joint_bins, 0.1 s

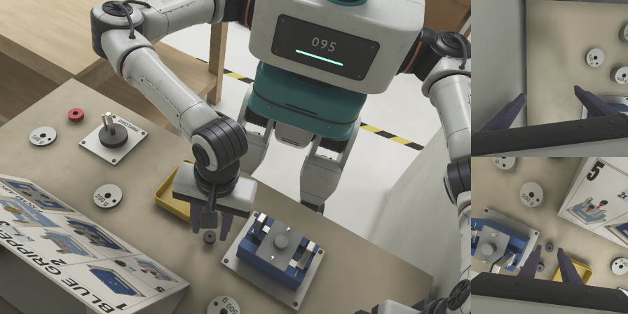R joints 99 22 -94 84 -81 90 -125, 503 -85 55, 0 0 -100, 10 -99 0, 42. L joints 85 15 -46 42 53 -113 17, 626 241 99, 0 0 -100, 0 -100 0, 128. Torso joints 239. Camera 811 6 702, -60 -13 -79, -34 93 10

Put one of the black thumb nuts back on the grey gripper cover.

126 128 127 129 126 126 128 84 128 128 128 128 128 128 128 255 128
